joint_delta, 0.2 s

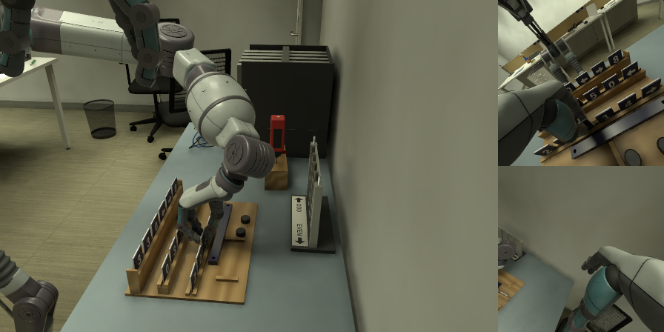R joints 16 124 23 119 102 -57 45, 606 -339 1339, 0 0 -100, 100 0 0, 119, tips 21 -14 152, 30 130 154, 6 130 155. L joints 102 22 -103 79 114 -92 -125, 633 37 839, 1 1 -100, 100 -2 1, 1, tips 21 -47 153, 30 -67 155, 6 -69 154. Torso joints 489. Base. Camera 808 -720 1433, -7 88 -47, 100 8 0

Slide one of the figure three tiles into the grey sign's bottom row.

R502499500500501499500500t500500500 L522508507520515487514499t502485495i499511496m500503498 B500500500
